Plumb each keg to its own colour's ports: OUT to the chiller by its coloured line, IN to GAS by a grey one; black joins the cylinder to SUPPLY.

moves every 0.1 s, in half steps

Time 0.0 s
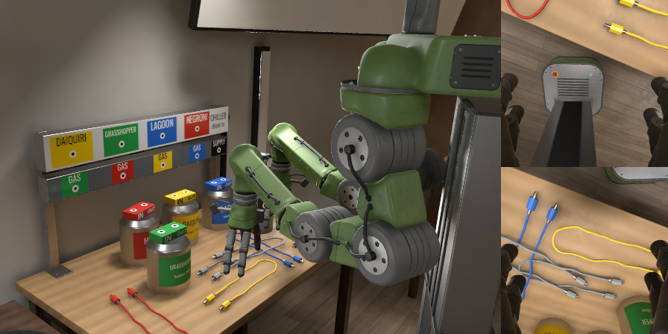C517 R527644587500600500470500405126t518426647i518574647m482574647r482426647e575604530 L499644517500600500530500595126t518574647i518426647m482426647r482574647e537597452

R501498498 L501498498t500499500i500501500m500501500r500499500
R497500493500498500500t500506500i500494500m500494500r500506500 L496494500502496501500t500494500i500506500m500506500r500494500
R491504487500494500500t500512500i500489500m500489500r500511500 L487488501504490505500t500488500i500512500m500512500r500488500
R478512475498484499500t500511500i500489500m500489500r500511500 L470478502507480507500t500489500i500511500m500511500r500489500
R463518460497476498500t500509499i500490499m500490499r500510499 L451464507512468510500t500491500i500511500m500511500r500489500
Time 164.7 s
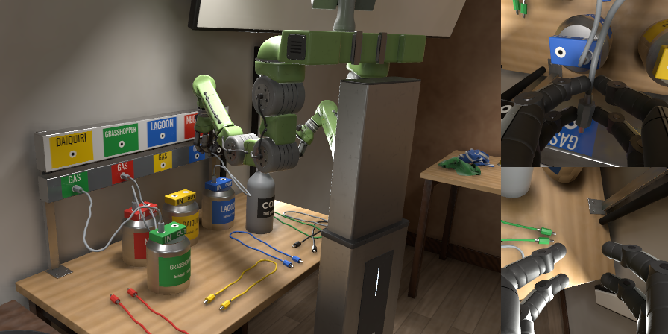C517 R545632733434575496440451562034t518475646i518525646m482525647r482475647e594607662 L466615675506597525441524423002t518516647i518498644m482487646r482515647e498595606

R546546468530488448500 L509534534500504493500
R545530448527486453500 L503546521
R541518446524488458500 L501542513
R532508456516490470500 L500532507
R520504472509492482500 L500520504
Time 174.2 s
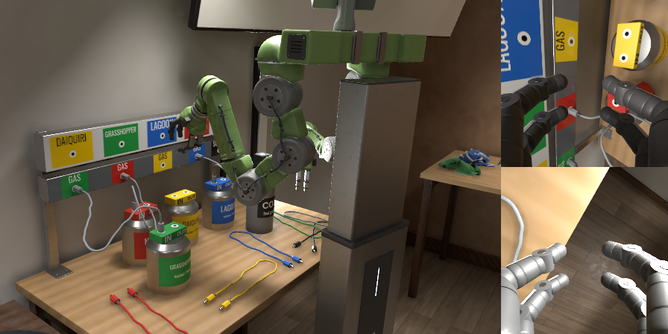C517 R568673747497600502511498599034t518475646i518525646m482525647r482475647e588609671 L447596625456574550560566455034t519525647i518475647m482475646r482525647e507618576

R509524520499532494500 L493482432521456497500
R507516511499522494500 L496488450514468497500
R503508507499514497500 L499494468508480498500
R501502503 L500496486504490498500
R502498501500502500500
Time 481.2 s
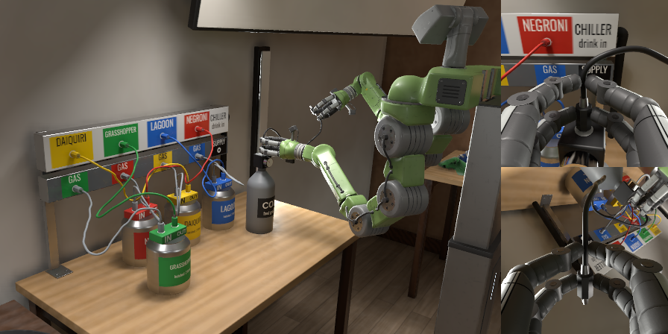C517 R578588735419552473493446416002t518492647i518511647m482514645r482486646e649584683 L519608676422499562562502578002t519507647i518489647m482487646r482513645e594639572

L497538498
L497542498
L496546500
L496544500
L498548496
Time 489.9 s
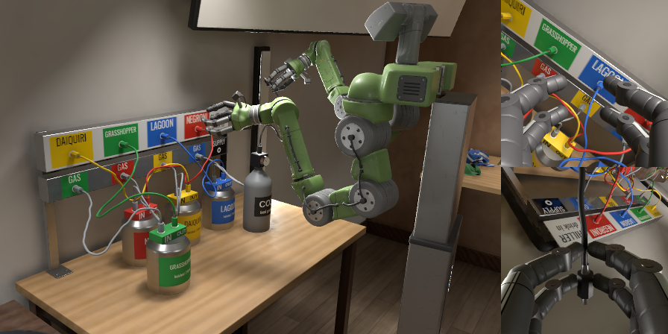C517 R528561727422557473489445417003t518492647i518511648m482514645r482486646e602573689 L471575618409519537525453585035t519525646i518475647m482475647r482525647e558627565

R553578547488516497500
R561578562481522497500
R562572563481524497500
R559564556483522497500
R551554544485520498500
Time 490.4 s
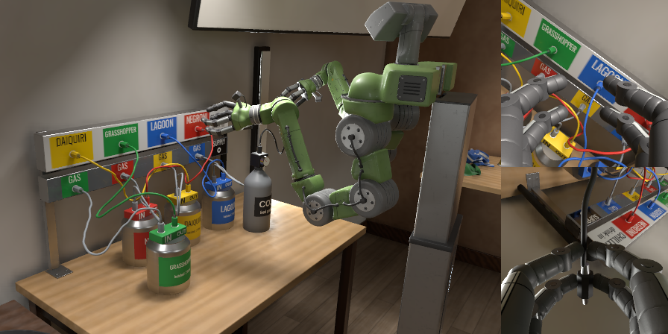C517 R544581742419555479474434430003t518492647i518511648m482514645r482486646e611585691 L471575618409519537525453585035t519525646i518475647m482475647r482525647e558627565

R537538528489516498500
R524522515494510499500
R511508505
hold
hold
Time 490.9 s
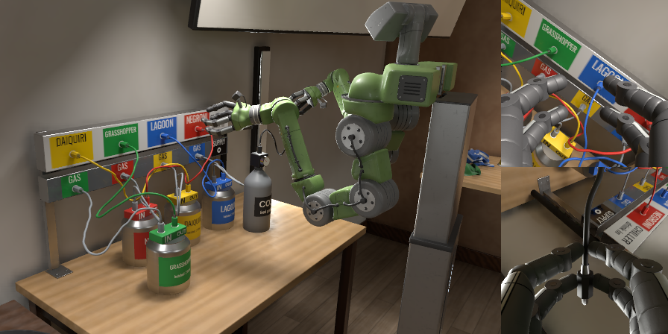C517 R549587747418554482468430436003t518493647i518511648m482514645r482486646e615588691 L471575618409519537525453585035t519525646i518475647m482475647r482525647e558628565

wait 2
L502498497
hold
R499496497 L502498497
hold
R500498496
hold
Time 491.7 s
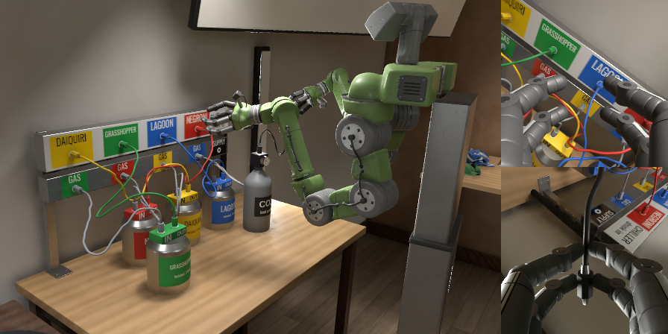C517 R549587747418554482468430436003t518493647i518511648m482514645r482486646e614588691 L471575618409519537525453585035t519525646i518475647m482475647r482525647e558627565

hold
B502501500
B511506499
B524514499
B535520498
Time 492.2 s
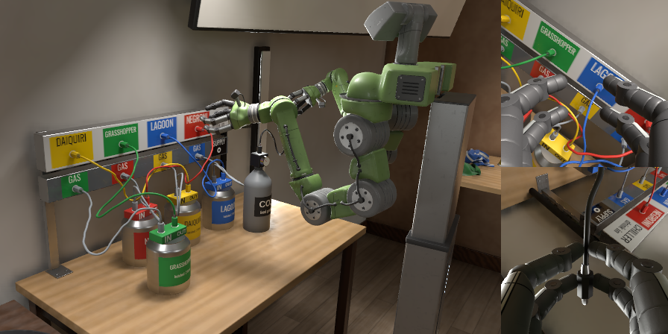C517 R546586747417553483468430436003t518493647i518511648m482514645r482486646e609588691 L468574619409518537525453584035t519525646i518475647m482475647r482525647e553627565

L481508497 B537521498
B532518499
B520512500
hold
hold
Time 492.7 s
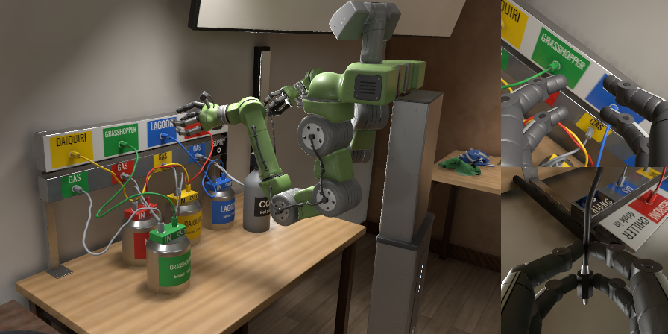C517 R526587748418555483467431436003t518493647i518511648m482514645r482486646e594588691 L447576619409520538525452584035t519525646i518475647m482475647r482525647e537627566

hold
hold
hold
hold
hold
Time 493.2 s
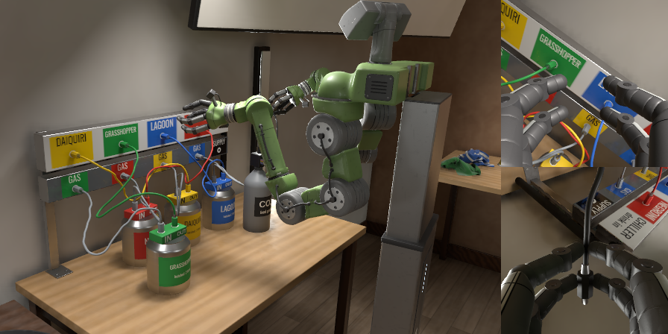C517 R529587748418554483468430436003t518493647i518511648m482514645r482486646e595588691 L450575619409519538525453584035t519525646i518475647m482475647r482525647e538627566

hold
hold
hold
hold
R495500497 L495502497
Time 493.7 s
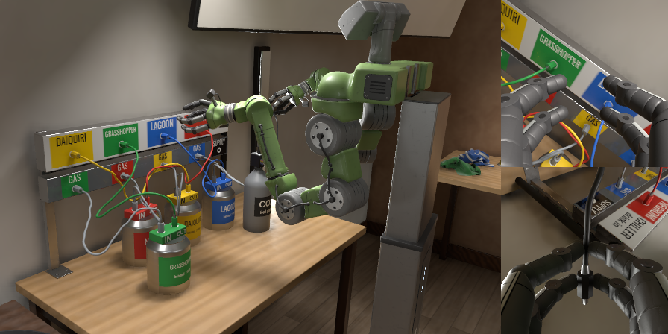C517 R530586748418554483468430436003t518493646i518512648m482514645r482486646e595588691 L451574619409518538526453584035t519525646i518475647m482475647r482525647e538627566

hold
R493502493499498497500
R491506487498498496500
R480518476494494494500
R465532462490490489500
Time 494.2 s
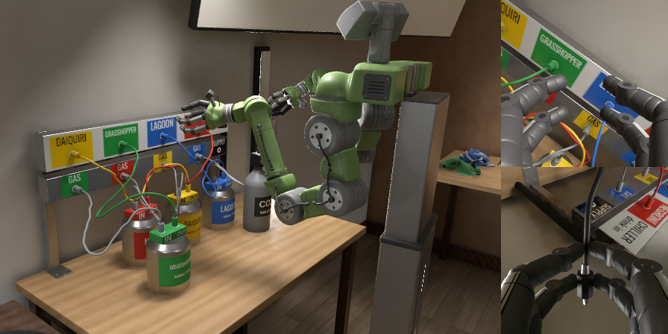C517 R527588746419555481467430437003t518493646i518512648m482514645r482486646e593588691 L450575619409519538525453584035t519525646i518475647m482475647r482525647e538627566

R449544449488488485500
R440552441486486482500
R436556436485484479500
R436556436485484479500
R441556437486484477500
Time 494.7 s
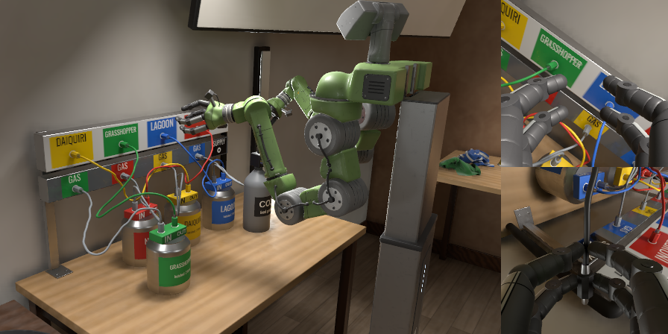C517 R511604730434565462463428442003t518493646i518512648m482514645r482486646e583589687 L450575619409519538525453584035t519525646i518475647m482475647r482525647e538627566

R439556436486486477500
R438558437488488478500
R436558441490488482500
R440558448494492487500
R446554459
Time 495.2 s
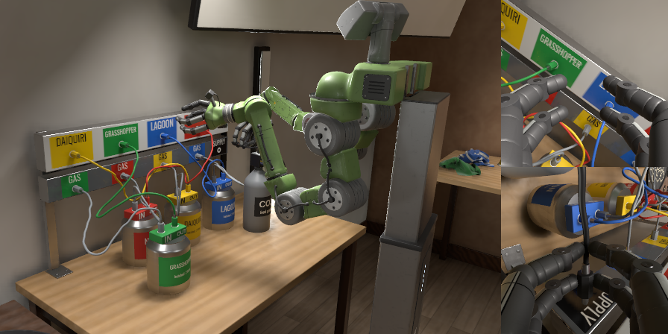C517 R497618716451570449457429444003t518493646i518512648m482514646r482486646e570590685 L450575619409519538525453584035t519525646i518475647m482475647r482525647e538627566

R460542470
R475528480
R489514488
hold
hold
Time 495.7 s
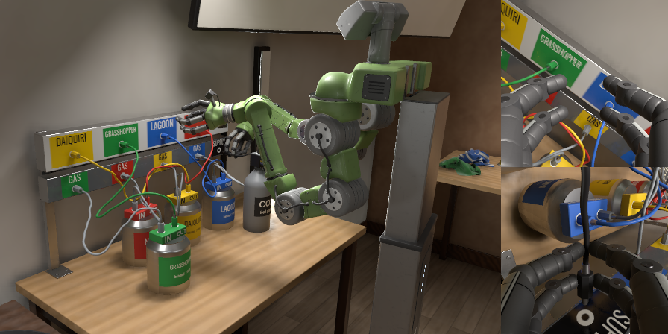C517 R488627710452571448456429445003t518493646i518512648m482514646r482486646e566596683 L450575619409519538525453584035t519525646i518475647m482475647r482525647e538627566

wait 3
R501498498
Rt500517492
hold
hold
R497498505500494500500t500521489i500467481m500474487r500527487
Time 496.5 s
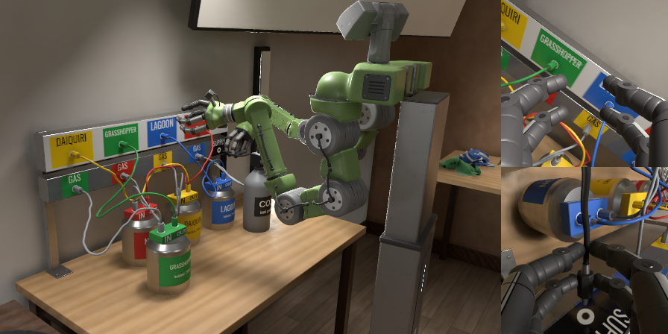C517 R488627711451571448456429445003t518493646i518512648m482514646r482486646e566595683 L450575619409519538525453584035t519525646i518475647m482475647r482525647e538627566

R493496512500488500500t500531479i500453464m500459473r500541472
R490496512500490500500t500537472i500447453m500452463r500547462
R489498510m500452462r500547462
R489498507
R490496505
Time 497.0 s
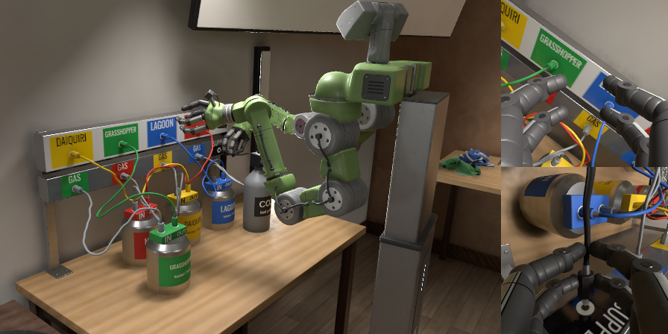C517 R486627714455570445460429442001t518494646i518512648m482514645r482488645e562590688 L450575619409519538525453584035t519525646i518475647m482475647r482525647e538627566

R491496504
R492498505
R492500505
R492498505
R493496503
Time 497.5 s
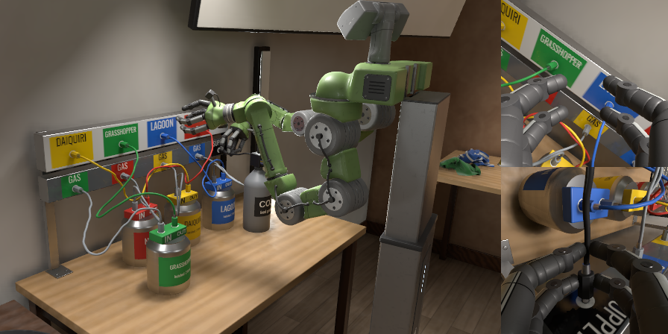C517 R483627716455571445459429442001t518494646i518512648m482514645r482488645e560589690 L451575619409519538525453584035t519525646i518475647m482475647r482525647e538627566

hold
hold
hold
R497498501
R492496505
R487496509
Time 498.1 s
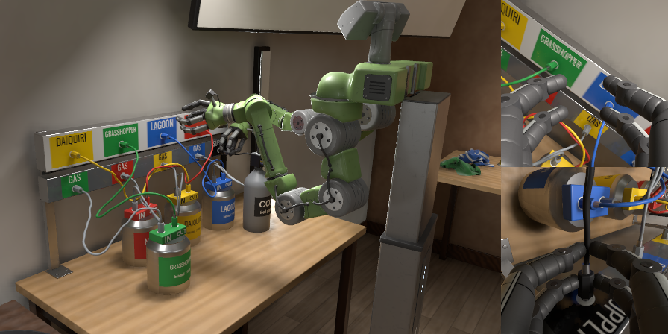C517 R483627716455571445459429442001t518494646i518512648m482514645r482488645e559588691 L451575619409518538525453584035t519525646i518475647m482475647r482525647e538627566

R486496510
R486494510
R487496509
R490496508
R487496509i500447453
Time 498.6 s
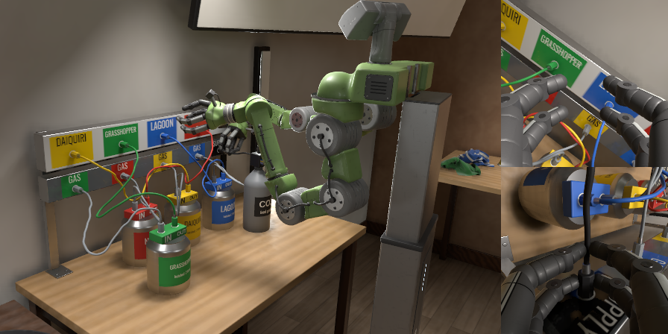C517 R482627717456571445460429442001t518495646i518512648m482514645r482488645e558586692 L451574619409518538525453584035t519525646i518475647m482475647r482525647e538627566

R486496510
R485496512
R484496511
R484496511
hold
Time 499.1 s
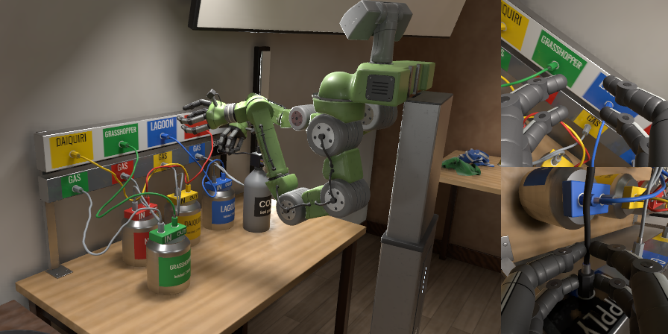C517 R482627717456571445459429442001t518495646i518512648m482514645r482488645e557585693 L452574618409518538526452584035t519525646i518475647m482475647r482525647e538627566

hold
R493500503500502500500t500532478i500451461m500457470r500542470
R493498503t500527483i500457469m500463477r500536477
R492496502502502501500t500524485i500460474m500467481r500532481e503510495
R492496502t500522487i500463477m500470484r500528484e502512497
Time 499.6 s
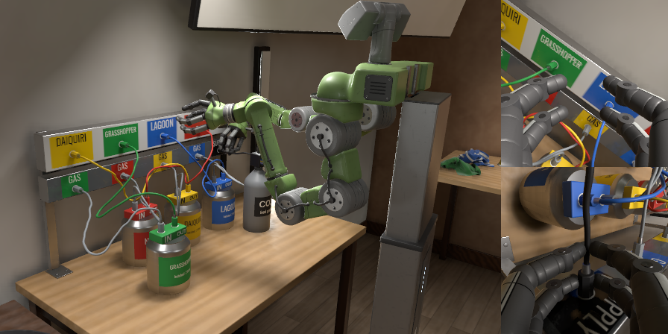C517 R482626717456571445459430442002t518494646i518512648m482514645r482488645e558586692 L451575619409518538525453584035t519525646i518475647m482475647r482525647e538627566

R492496502501502503500t500520489i500466480m500472486r500526486
Rt500519490i500467481m500474487r500525487
Ri500469482m500475488r500524488
Rt500518491i500470483m500476489r500523489
R499498497t500517492i500470484m500477490r500522490
R504498493i500471485
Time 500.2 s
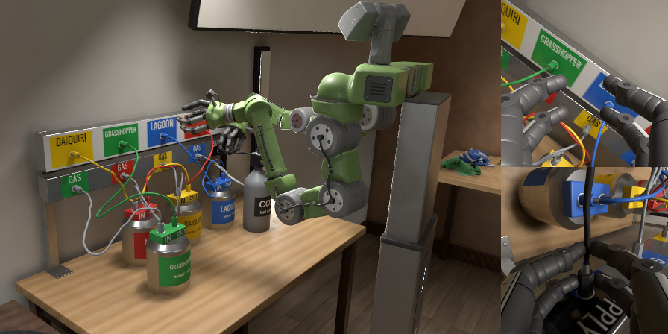C517 R482626717455571445459429442002t518494646i518512648m482515646r482487646e558587692 L451575619409519538525453584035t519525646i518475647m482475647r482525647e537628566

R503498492t500510495i500479489m500484493r500515493
Rt500496499i500495495m500496498r500503498
R503498492t500487501i500506498m500505501r500494501
Rt500485501i500509499m500506501r500493501
Rt500488501i500511500m500506501r500493501
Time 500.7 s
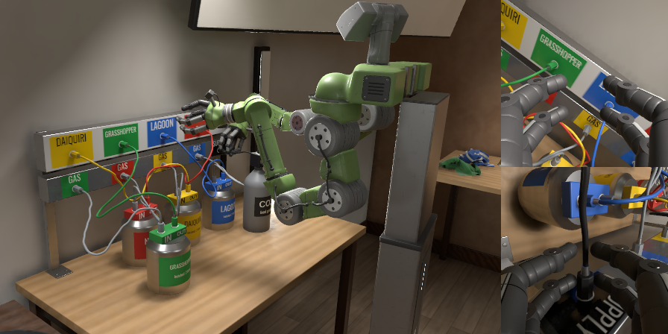C517 R482626717455571445459429442012t518486646i518514646m482517646r482484646e559588691 L450575619409519538525453584035t519525646i518475647m482475647r482525647e537628566

Rt500496500i500505500m500503500r500496500
Ri500501500m500501500r500499500
Rt500501500
hold
hold
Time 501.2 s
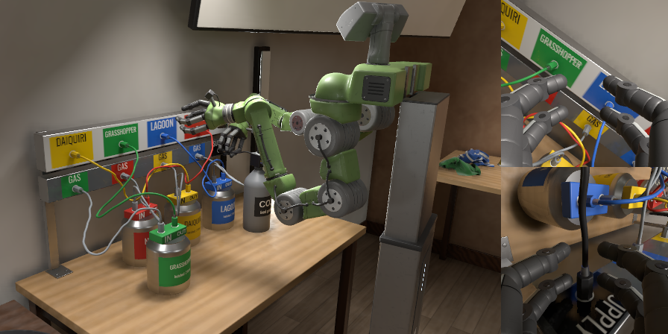C517 R482626717455571445459429442026t518479646i518521646m482521647r482479647e559588691 L450575619409519538525453584035t519525646i518475647m482475647r482525647e538628566

hold
hold
R505498496
hold
hold
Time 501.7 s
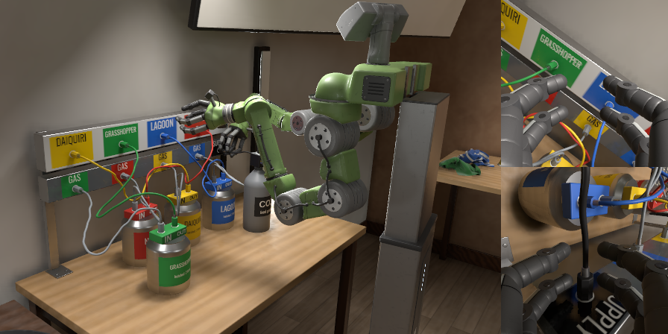C517 R483626717455571445459429442025t518479646i518521646m482521647r482479647e560589691 L450575619409519538525453584035t519525646i518475647m482475647r482525647e538628566

hold
R509490501t500497500i500503500m500503500r500497500
R519478507t500496500i500504500m500504500r500496500
R539460517e516488512 Le500500500
R556444528502500501500e525480516
R570430539506504509500e541482514
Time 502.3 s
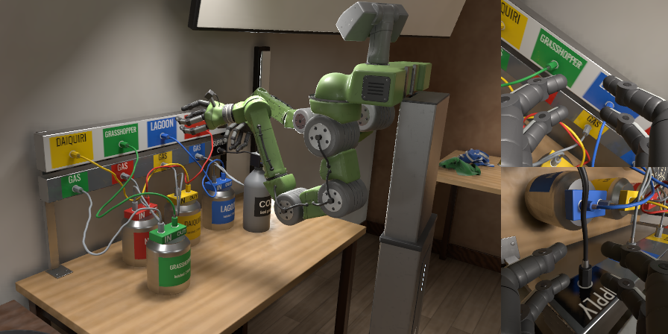C517 R490619721454571446459429442033t518475647i518524646m482525647r482475647e563586693 L450575619409519538525453584035t519525646i518475647m482475647r482525647e538627566

R576424548514508518500e555488506 Le500496500
R581426548519512526500
R582426549521516530500
R582426549523518531500
R579426547521520530500
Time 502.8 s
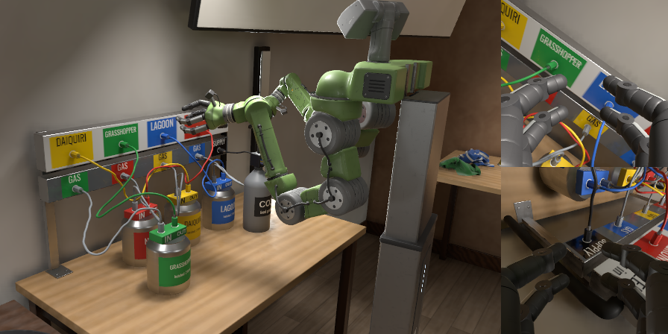C517 R510599735433565465468432434033t518475647i518525646m482525647r482475647e581588692 L451575619409519538525453584035t519525646i518475647m482475647r482525647e538627565

R572434543516520527500
R563444535511516524500
R544460523508512517500
R528474513506508509500
R512486503
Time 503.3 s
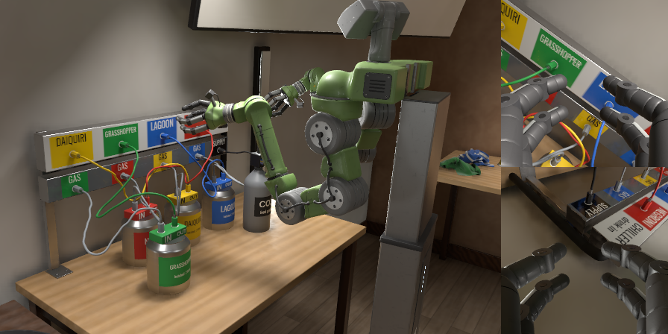C517 R524586745418554482471433431033t518475647i518525646m482525647r482475647e592591691 L451575619409519538525453584035t519525646i518475647m482475647r482525647e538627565

hold
hold
hold
hold
R502498497
